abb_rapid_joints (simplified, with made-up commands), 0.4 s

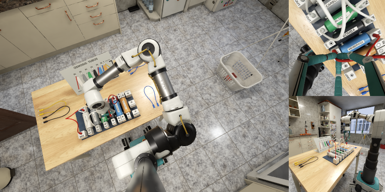R joints 112 8 -112 107 -75 67 -24, 352 101 216, 0 0 -100, 43 -90 0, 0, tips 0 -7 200, 4 4 200, -3 7 200. Torso joints 384. Base. Camera 45 -29 1123, 32 -16 -93, -44 -90 0
MoveAbsJ [112.1,8.0,-111.9,106.8,-74.7,67.1,-24.0], v10, fine, tool0;
g_MoveTo 0.2;
Set_thumb [0.0,-6.6,200.5];
Set_index [4.1,3.7,200.0];
Set_middle [-2.9,6.8,199.6];
Set_torso [384.1];
Set_base [0.0,0.0,0.0];

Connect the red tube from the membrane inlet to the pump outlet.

MoveAbsJ [106.9,4.5,-115.3,108.3,-81.9,62.8,-23.5], v200, fine, tool0;
g_MoveTo 23.6;
Set_thumb [0.0,14.6,191.9];
Set_index [-18.5,-10.6,188.3];
Set_middle [16.2,-9.1,188.9];
Set_base [0.1,0.0,0.0];
